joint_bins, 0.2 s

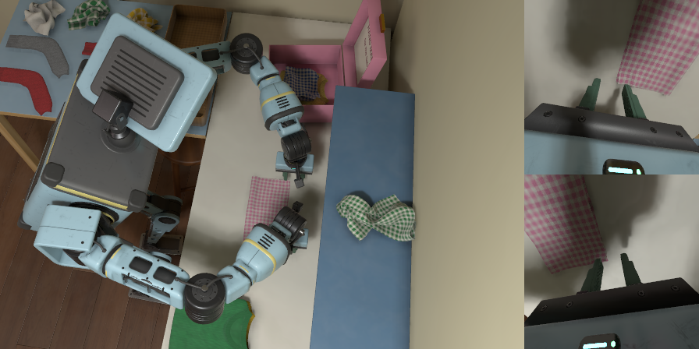R joints 121 22 -104 82 93 -77 -32, 568 -107 819, 0 0 -100, 100 3 0, 33. L joints 123 26 -106 86 93 -76 -29, 562 127 825, 1 0 -100, -100 -2 -1, 40. Torso joints 365. Base. Camera 578 -639 2399, -7 43 -90, 99 13 -1

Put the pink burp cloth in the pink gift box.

135 130 129 130 133 124 128 76 132 129 130 130 131 123 129 97 129 128 128 128
